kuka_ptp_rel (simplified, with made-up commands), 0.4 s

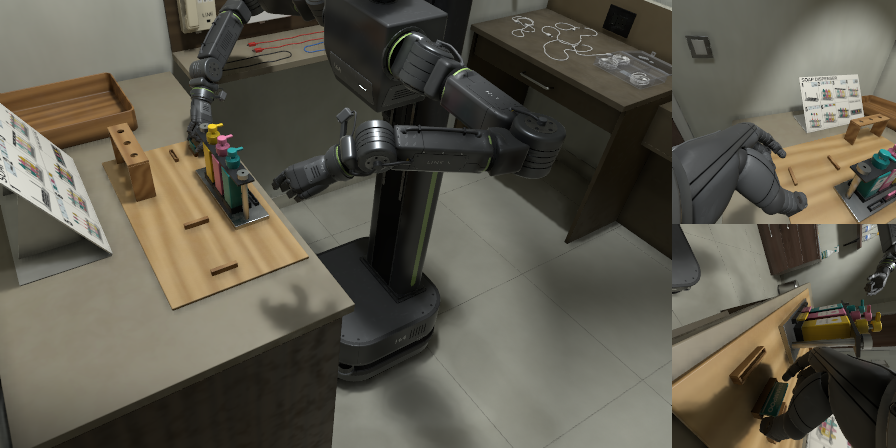R joints 58 75 -90 112 96 -19 -82, 466 -248 836, 57 0 -82, 0 100 0, 33, tips 13 8 104, 13 71 105, 5 36 61, -8 34 54, -18 33 49. L joints 114 97 -111 122 107 -44 33, 440 294 1058, 0 -66 -75, -100 0 0, 31, tips 13 -9 105, 13 -70 106, 5 -36 62, -8 -34 56, -17 -33 50. Torso joints 717. Base. Camera 818 1045 1698, -41 -63 -66, -86 51 4

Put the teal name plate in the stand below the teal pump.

R: PTP_REL {A1 -0.02, A2 -0.07, A3 0.02, A4 -0.09, A5 0.06, A6 0.00, A7 -0.08}
R: GRIP(28.9)
R: SET_thumb({thumb_x -0.7, thumb_y 4.0, thumb_z 0.0})
R: SET_index({index_x 0.0, index_y -3.9, index_z 0.0})
R: SET_ring({ring_x 0.0, ring_y -0.1, ring_z 1.2})
R: SET_little({little_x 0.7, little_y 0.0, little_z 1.6})
